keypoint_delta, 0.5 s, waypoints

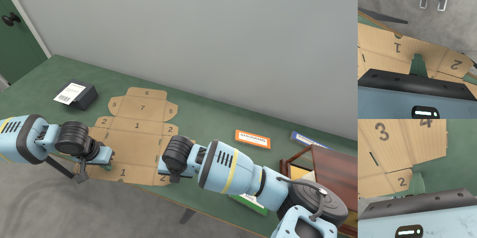R 26 628 200, 0 100 1, 99 0 -11, 0. L -221 625 228, 20 98 -3, -97 20 10, 0. Base. Camera 1500, 5 80 59, 100 -6 0

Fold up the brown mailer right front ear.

R517486498453491505452499505 L500507500496501501505500500 B500500500
